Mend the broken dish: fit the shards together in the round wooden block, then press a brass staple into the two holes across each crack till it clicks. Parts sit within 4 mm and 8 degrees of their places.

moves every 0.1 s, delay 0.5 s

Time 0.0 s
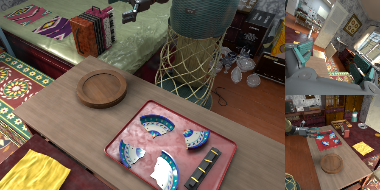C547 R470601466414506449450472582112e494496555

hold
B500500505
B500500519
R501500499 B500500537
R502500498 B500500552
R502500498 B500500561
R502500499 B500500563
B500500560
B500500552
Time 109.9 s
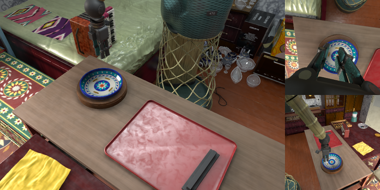C547 R448662475501600500573500431028e487500521

hold
hold
hold
hold
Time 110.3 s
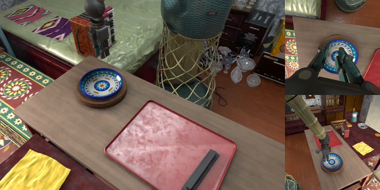C547 R448662475501600500573500431028e487500521

done
